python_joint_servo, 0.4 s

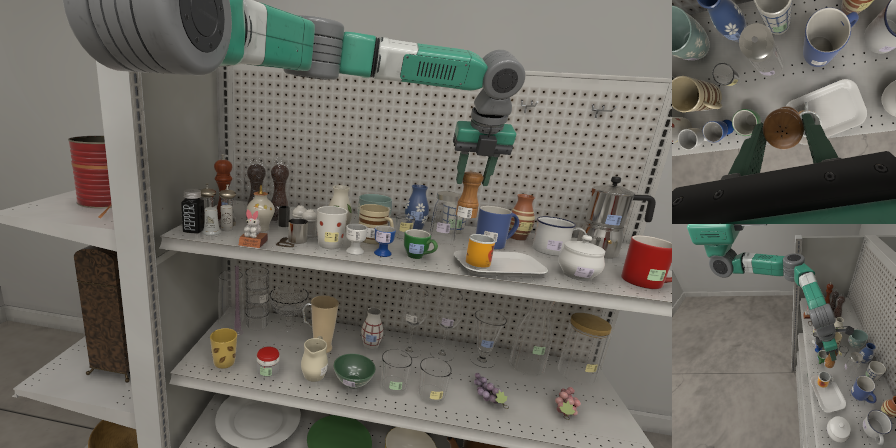R joints 7 91 94 75 108 86 92, 505 -411 197, 34 3 -94, 8 -100 0, 44. Torso joints 450. Base. Camera -419 -268 358, 94 15 -31, 18 -98 6
arm.servo_j([0.126, 1.591, 1.642, 1.315, 1.877, 1.495, 1.603])
arm.gripper.move(0.044)
torso.move(0.450)
base.move(0.000, 0.000, 0.000)

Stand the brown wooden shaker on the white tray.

arm.servo_j([0.402, 1.527, 1.649, 0.944, 1.906, 1.411, 1.754])
arm.gripper.move(0.034)
